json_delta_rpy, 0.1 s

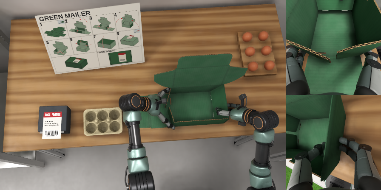R 584 -112 51, 43 39 -81, 16 -92 -36, 29, tips 0 -24 144, 12 23 145, -12 22 145. L 613 104 30, 1 -76 -65, -100 3 -5, 126, tips 0 87 138, 12 -83 140, -12 -80 143. Base. Camera 296 260 1322, 29 -3 -96, -9 -100 0

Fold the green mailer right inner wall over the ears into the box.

{"right": {"position": {"x": 0.0, "y": -1.7, "z": -0.6}, "grip": 0.09, "thumb": {"thumb_x": 0.0, "thumb_y": 1.6, "thumb_z": -0.9}, "index": {"index_x": 0.0, "index_y": -2.3, "index_z": -0.8}, "middle": {"middle_x": 0.0, "middle_y": -2.3, "middle_z": -0.8}}}
